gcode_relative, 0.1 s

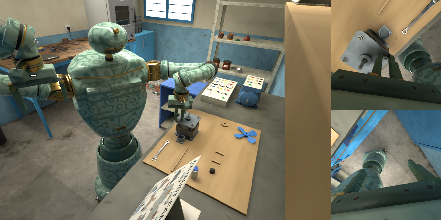R 318 -278 316, 0 0 -100, 0 -100 0, 110. L 390 232 118, 0 0 -100, -53 -85 0, 17. Base. Camera 946 -193 633, -71 44 -56, 51 86 3

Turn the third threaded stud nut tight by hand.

T2 G91 G1 X0.0 Y-0.2 Z0.8 A0.0 B-0.1 C12.8 S17.3
